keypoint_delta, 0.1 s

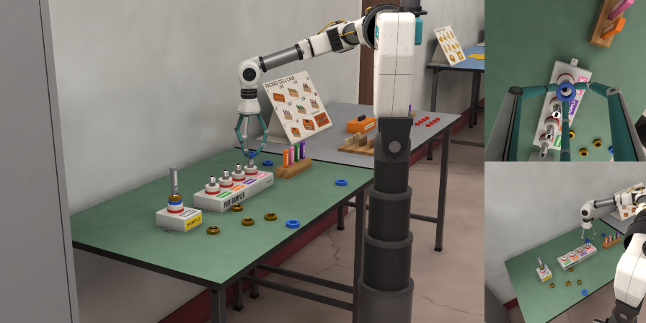R 17 668 2331, 0 100 0, 70 0 -71, 37, tips 0 -23 199, 23 13 199, -21 13 199. Base. Camera 795, 0 29 96, 100 2 0

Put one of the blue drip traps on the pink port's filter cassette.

R499504500511499490490499512t500510498i486492496m514491495
